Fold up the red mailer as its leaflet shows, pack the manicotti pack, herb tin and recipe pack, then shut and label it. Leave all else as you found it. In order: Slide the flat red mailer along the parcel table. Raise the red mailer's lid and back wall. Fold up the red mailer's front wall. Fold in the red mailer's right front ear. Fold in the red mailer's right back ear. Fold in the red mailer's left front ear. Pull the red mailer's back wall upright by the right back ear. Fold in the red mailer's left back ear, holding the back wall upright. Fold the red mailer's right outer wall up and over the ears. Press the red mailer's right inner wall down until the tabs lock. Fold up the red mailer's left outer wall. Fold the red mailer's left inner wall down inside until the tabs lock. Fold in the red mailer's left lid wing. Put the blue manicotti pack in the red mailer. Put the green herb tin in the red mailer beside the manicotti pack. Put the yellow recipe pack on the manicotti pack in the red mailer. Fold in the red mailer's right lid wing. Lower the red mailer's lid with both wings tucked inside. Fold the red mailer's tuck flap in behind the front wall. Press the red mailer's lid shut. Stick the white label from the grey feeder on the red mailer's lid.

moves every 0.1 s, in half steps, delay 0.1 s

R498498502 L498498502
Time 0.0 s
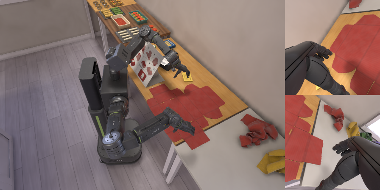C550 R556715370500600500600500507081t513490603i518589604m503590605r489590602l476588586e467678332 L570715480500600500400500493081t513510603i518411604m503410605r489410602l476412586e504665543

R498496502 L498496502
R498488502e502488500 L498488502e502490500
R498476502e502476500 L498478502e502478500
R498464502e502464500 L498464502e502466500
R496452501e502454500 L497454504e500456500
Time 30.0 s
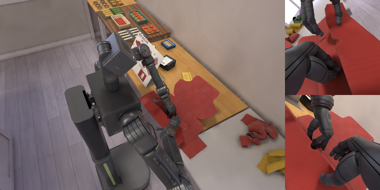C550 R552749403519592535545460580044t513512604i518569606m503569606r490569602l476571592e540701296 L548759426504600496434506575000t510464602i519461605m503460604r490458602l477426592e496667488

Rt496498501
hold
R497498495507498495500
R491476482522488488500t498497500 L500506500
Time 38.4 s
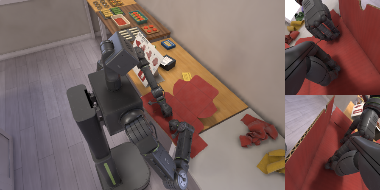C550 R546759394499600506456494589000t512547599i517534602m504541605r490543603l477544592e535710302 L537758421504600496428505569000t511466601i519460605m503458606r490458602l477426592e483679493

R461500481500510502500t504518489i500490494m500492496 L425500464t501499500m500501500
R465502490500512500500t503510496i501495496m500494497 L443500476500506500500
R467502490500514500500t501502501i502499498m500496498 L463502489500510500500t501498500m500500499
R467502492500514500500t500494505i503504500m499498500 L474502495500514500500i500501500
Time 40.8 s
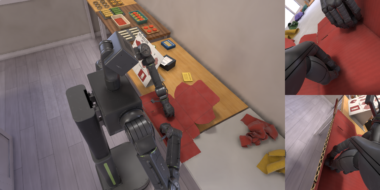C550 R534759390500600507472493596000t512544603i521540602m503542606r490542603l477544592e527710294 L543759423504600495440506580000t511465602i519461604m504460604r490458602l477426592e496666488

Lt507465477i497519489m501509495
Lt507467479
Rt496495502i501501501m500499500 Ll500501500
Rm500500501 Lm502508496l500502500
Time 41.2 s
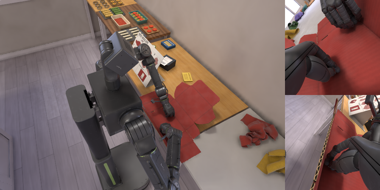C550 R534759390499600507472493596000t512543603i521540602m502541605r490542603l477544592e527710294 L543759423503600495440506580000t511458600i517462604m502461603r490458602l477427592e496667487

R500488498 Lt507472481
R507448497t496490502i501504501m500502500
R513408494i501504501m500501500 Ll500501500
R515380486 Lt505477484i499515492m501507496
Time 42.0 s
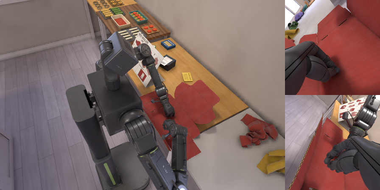C550 R537735380499599514480486597000t512542604i522542603m502541606r490542603l477544592e530691279 L544759423504600495440506580000t512459601i519464603m503461603r490458602l477429592e496667487

R509482406530530503500t496493502i499500500m500501501 Lt498504500i501495502
R503494413530530501500 Ll500499500
R497506412536534500500t496492502e583294547 Lt498503500i502495502m499497503
R484520406545538498500e557390545
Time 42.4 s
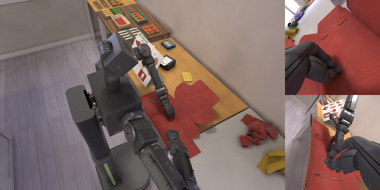C550 R538733364502595533499467595000t511541604i522542603m503541606r490542603l477544592e538650274 L543759423504600496440506580000t511461600i519463604m503461603r490458602l477428592e496667487

R470534405554538495500 Ll500499500
R457544413554540491500t497493501m499502500 Lt497503500i503494502
R451552430553542489500
R449554454549544486500i499500500m499502501
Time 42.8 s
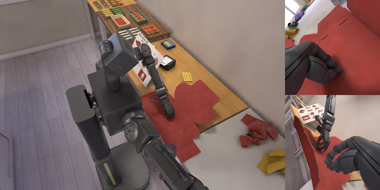C550 R533739350516579559518439577000t511541604i522542603m502541606r490542603l477544592e535655272 L544759423504600496440506580000t511462600i519464603m503462603r490458602l476427592e496667488

R455554478544548483500t497497500i499498499m500501500 Lm499496503l501499500
R460550497540552483500 Li503493502
R464548510536554482500i499498499m500501500 Lt496503500i504493502
R471548525529556485500t498497501 Ll500499500
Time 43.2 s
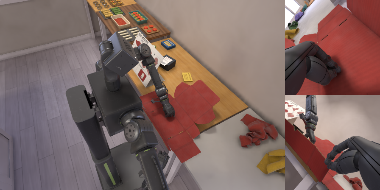C550 R527748348543559568530419551000t511540603i521541602m502542606r490543603l477544592e513679267 L544759423504600496440506580000t511462599i519464603m503462603r490458602l477426592e496667488

R491554549516558493500i499498500
R516554568502554502500 Lt496503500
R540540572495538507500
R555520565493514507500
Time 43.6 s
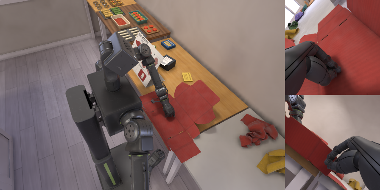C550 R529757357564554555541416535000t511540604i521541603m502542606r490543603l477544592e494699274 L544759423504600496440506580000t511462599i520464603m503462603r490458602l477425592e496667488

R566498550493484507500
R568484539491460506500
R559478531488444508500
R548480527488438508500t499497500m499501501 Li504492503
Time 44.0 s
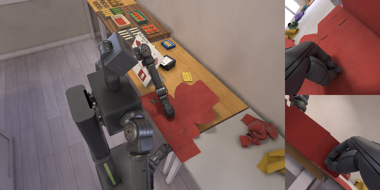C550 R540756365552559561538419546000t511540604i521541603m502541606r490542602l477544592e504697274 L544759423504600496440506580000t511462599i520464603m503462603r490458602l477425592e496667488

R536482527486438508500t499496500
R528484525485438505500m499502501
R519486528483440505500t499498500
R513488529481440505500
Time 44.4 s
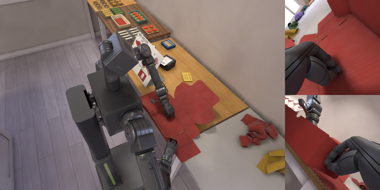C550 R544753370525566571520425563000t511539603i520540603m502541606r490542602l477544592e521689274 L543759423504600495440506580000t511462599i520463604m503462603r490458602l477425592e496667488

R507488532481440503500t499498501
R502490535481438503500
R495494538482438501500
R489500541482438499500
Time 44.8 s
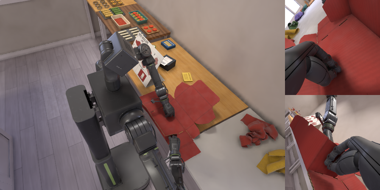C550 R544752376499574567496433574000t510538603i520539602m501542606r489542603l477544592e533685278 L544759423504600495440506580000t511462599i520464604m503462603r490458602l477425592e496666488

R480504543482438497500
R472512546485438495500 Lm498495503
R461518546489436496500
R458524541491442496500
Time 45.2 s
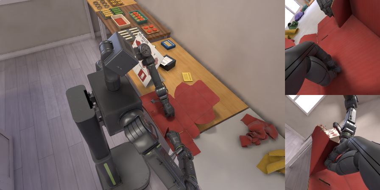C550 R540754383478580556467440573000t510538604i520538602m501543607r489543603l477544592e544687288 L543759423503600495440506580000t511462599i520464604m503462603r490458602l477425592e496667488

R469518527494462499500
R484510511496482499500m500499500 Lm499495503
R493502503
Rm501499500
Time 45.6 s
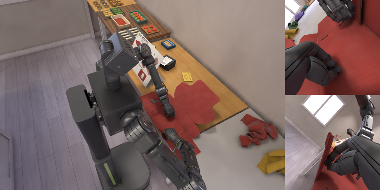C550 R536756385469581549455442568000t510538604i520539602m501542607r489543603l477544592e548689294 L543759423503600495440506580000t511462599i520463604m503462603r490458602l477425592e496667488

hold
Ri499500500m501499499
R505496495498506500500
R527482476494526499500
R545470455487546502500
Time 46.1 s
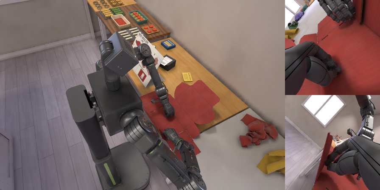C550 R536756385470582549456442569000t510537604i519539602m502542606r489543603l477544592e547687292 L543759423504600495440506580000t511462599i520463604m503461603r490458602l477425592e496667488

R547468441478556510500
R538476436472556521500
R526486434470552531500
R528492436473550536500
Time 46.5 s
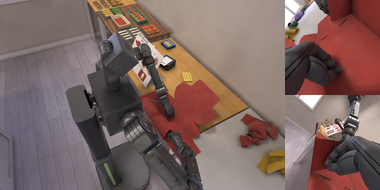C550 R544751375479586546485451586000t510537604i519539602m502542606r489543603l477544592e542677281 L543759423504600495440506580000t511462599i520463604m503461603r490458602l477425592e496666488

R552494450477544539500
R583492468483540540500 Lt496503501
R610490489487534538500
R624488500489530537500
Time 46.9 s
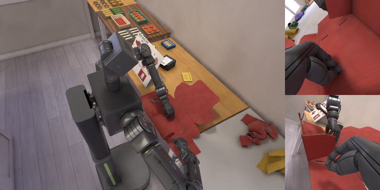C550 R554750366471586541518463591000t510537604i519539602m502542606r490543603l477544592e541672279 L543759423504600495440506580000t511462599i520463604m503461603r490458602l477425592e496666488

R629486507490528535500
R630488513492528533500
R623498526499526528500
R619506541506526523500
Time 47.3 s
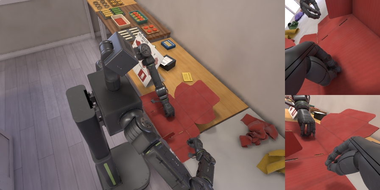C550 R576748367459581542540475588000t510537604i519539602m502542606r490543603l477544592e548675287 L543759423504600495440506580000t511462599i520463604m503461603r490458602l477425592e496667488

R614514555511526518500
R611520562513526517500
R603522569516526515500
R582524574514524513500
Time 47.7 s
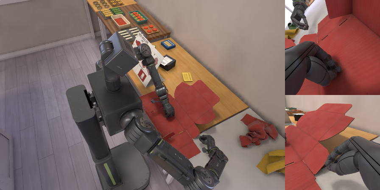C550 R596750377457573553556475579000t510537604i519539602m502542606r489543603l477544592e556684302 L543759423504600495440506580000t511462599i520463604m503461603r490458602l477425592e496667488

R535524575511516508500
R485522571506510503500e506522536
R449518558e496510501
R433510537
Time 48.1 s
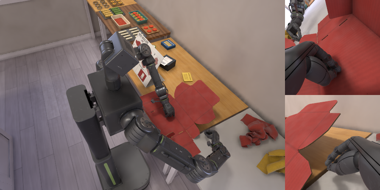C550 R602753389458567562564474572000t510537604i519539602m502542606r489543603l477544592e557689310 L543759423503600495440506580000t511462599i520463604m503461603r490458602l477425592e496667488

R429498501498498500500
R428486473496494497500
R426478458491486494500
R426476460488478490500
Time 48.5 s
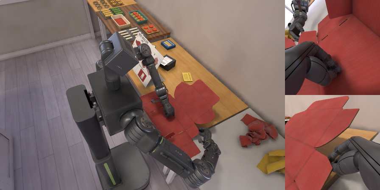C550 R590753389458568560563474573000t510537604i519539602m502543607r490543603l477544592e554686300 L543759423503600495440506580000t511462599i520463604m503461603r490458602l477425592e496667488

R432476474487470481500
R439480487486468473500t501502499m501498499
R445482498490470468500t503518491i498491496m501494496
R448486509493474462500t506531480i498484492m502490493
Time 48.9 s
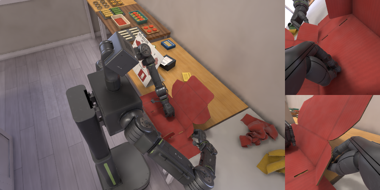C550 R579750384458578547547474584000t510538603i519540603m502542606r490543603l477544592e553679294 L543759423503600495440506580000t511462599i520463604m503461603r490458602l477425592e496667488

R445488523499478459500t507533476i496483491m502488492
R449492536506484456500t505524482i497488494m502490494
R455498549510490457500t505519486i499487493
R465504559514494456500t504515490i499489494m500492496
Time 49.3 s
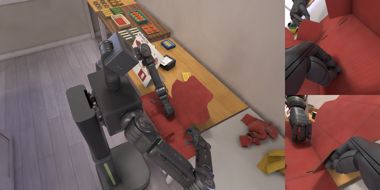C550 R570748388474586543529465589000t512552597i517535602m504540604r490543603l477544592e551679292 L543759423503600495440506580000t511462599i520463604m503461603r490458602l477425592e496667488

R474514564518498456500t503510494i498488494m500491497r500496500l500496500
R481524564520500457500t503507497i499490496m500492497
R487534561522502457500t502502499i499493497m499494498
R493538552521502461500t500494503i499500500m499500499r500502499l501503500
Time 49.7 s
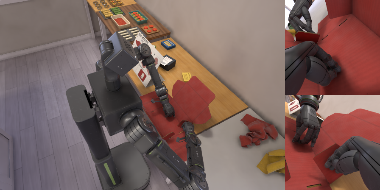C550 R567751398495585552516450585000t513549599i518537604m505539605r489539603l476541592e546693295 L543759423504600495440506580000t511462599i520463604m503461603r490458602l477425592e496667488

R496530532t501495503
R500516514506502489500t503500500i500496498m500499498l500503500
Rt503504499i499494497m500497498
Rt503501500i499495498m500498499 Lm498495503
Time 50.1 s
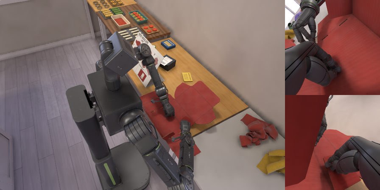C550 R566755404507581558509441581000t511549599i518538604m503540604r490541601l477544592e540702297 L543759423504600495440506580000t511462599i520463604m503461603r490458602l477425592e496667488

Rt503502500m501498499
Rt504504499i499493497m501497499r500501501
Rt503500501i500496497m501498499
Rt501493505i501499499m501500500
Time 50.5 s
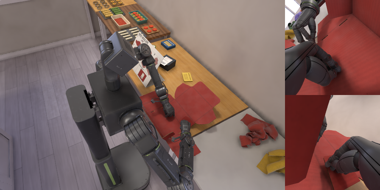C550 R567755404508581558509441581000t511550599i517538604m503540604r490541602l477544592e540702297 L543759423504600495440506580000t511462599i520463604m502462603r490458602l477425592e496667488

Rt501487506i502502499m500502500
R498502502t500485505i501503498
Rt499487504m500502500
Rt499491504i501501499m500501501
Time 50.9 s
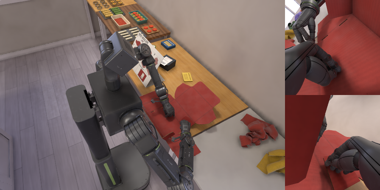C550 R566755404508581558509441581000t512548600i518539602m503540604r490541602l477544592e539702297 L543759423504600495440506580000t511462599i520463604m502461603r490458602l477425592e496667488

Rt499492504m500501501
Rt498492504i502501501
Rt497489504i502503501m500501501
Rt497488503m500502501
Ri501503501
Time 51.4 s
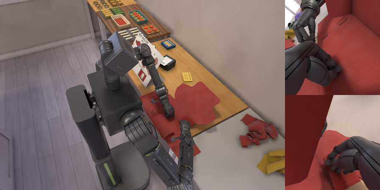C550 R566755404508581558509441581000t512548602i520539602m503540605r490541602l477544592e539702297 L543759423504600495440506580000t511462599i520463604m502461603r490458602l477425592e496667488

hold
Rt497493502i501500501m500501500
R503494496495498505500t497493503
R507478485487496516500i501501501
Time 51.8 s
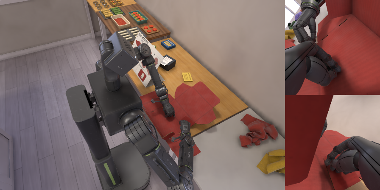C550 R566755404507581558509441581000t512547601i520539602m503540604r490541602l477544592e540702297 L543759423504600495440506580000t511462599i520463604m502461603r490458602l477425592e496667488

R515466472479494527500t496493503
R522462459474492534500
R529466450471490536500
R539472442469490535500t496490503i501503501m500502501
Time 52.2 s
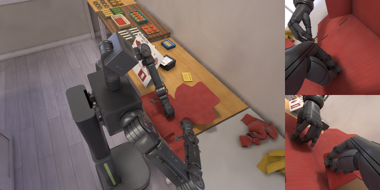C550 R568750399493587548514453587000t512547602i521539603m503540604r490542602l477544592e552684297 L543759423504600495440506580000t511462599i520463604m502461603r490458602l477425592e496667488

R541474438468488529500
R540470436465484516500
R518456442467480500500e517418495
R483432460473478483500
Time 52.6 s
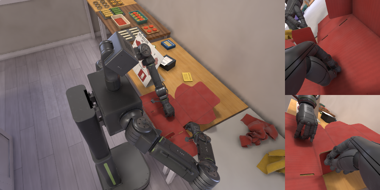C550 R574746388476592530512472595000t512547602i521540603m503540604r490542602l477544592e558669297 L543759423503600495440506580000t511462599i520463604m502462603r490458602l477425592e496667488

R446416482479476472500
R422412506483474469500e495418481
R412430529487470471500e505442505
R411464557488468476500e526474539
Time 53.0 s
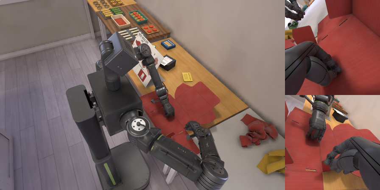C550 R566732384488598516495483599000t513546602i521540603m503540604r490542602l477544592e558655294 L543759423504600495440506580000t511462599i520463604m502461603r490458602l477425592e496667488

R411494580489466480500t495491503i501501501e544502573
R412516592491468484500e547530592 Le498512500
R425540580492472488500t495490503i501502501e537560586
R449572556e518590558
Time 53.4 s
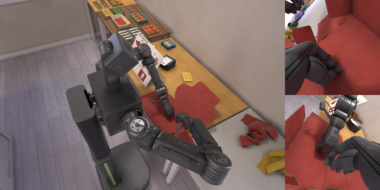C550 R552731397498600508475492596000t513546603i522541604m503540604r490542602l477544592e565658308 L543759423504600495440506580000t511462599i520463604m502461603r490458602l477425592e496667488

R472602530499492496500e498610532 L494496501
R490620512e483616515 L488454500i503493502
R497614504e476602508 L484410497m499496503
R498592500 L483378495t499497499i499501499m500500501
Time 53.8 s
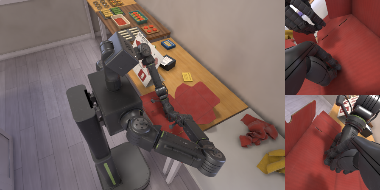C550 R547749403499600506469494595000t513545603i522541604m503540604r490542602l477544592e564676313 L543755423503600496440505580000t509464600i523457606m501457606r490458602l477425592e495662490

R496566497 L471376501498500498500t503481492i497511496m501505497l500501500
R498548498 L452388516493498495500t507469482i496518491m501509494l500502500
R498532500 L432412539486494489500t501511504i498497501m500499500l500503500
L412446561477490482500t499517508l500502499
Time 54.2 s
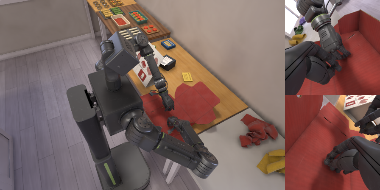C550 R547759403500600507469493595000t513545603i522541603m503539604r490542602l477544592e562682314 L538735424506600494440508579000t510448593i517466602m502459605r490458602l477428593e485648497

Rt496492502i500501501 L399476577471486479500t499519510i504491504l500500499
Rt497494502i499500501 L393492587470486476500t499515507
R500520498t498495501m500502501 L398496579472486477500l500502499
R500520498t498492502i499502501 L416496562475488479500t500502501i499500500l500504500e348510511
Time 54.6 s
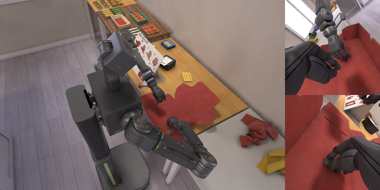C550 R547759403500600507469493595000t512544603i521540604m503539604r490542602l477544592e562682314 L521730437520596480436528572000t509467603i521456606m501456607r490458602l477430592e452653507

Rt499492502i499502501 L431500545481490482500t501500501i499501500l500504500e369520497
L440502538482490485500t502499501i499501500l500505500
Rt504524484i497486494m501494497 L436510527482488485500t502498500
Rt503524484i498486494 L426520515479480480500t502497500i499501499l500504500
